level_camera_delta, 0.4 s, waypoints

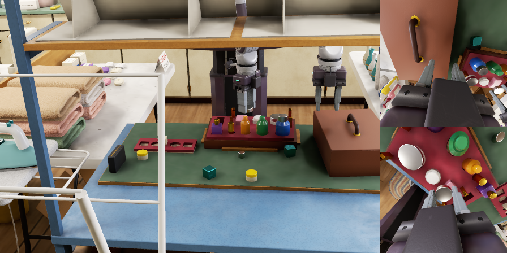R 158 640 1589, -1 100 0, -66 0 -76, 41. L 392 592 1444, 0 100 0, -99 0 17, 45. Base. Camera 750, -2 40 91, 100 6 0

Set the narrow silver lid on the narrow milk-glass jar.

R540515497499497499490 L500500500500500500500 B500500500
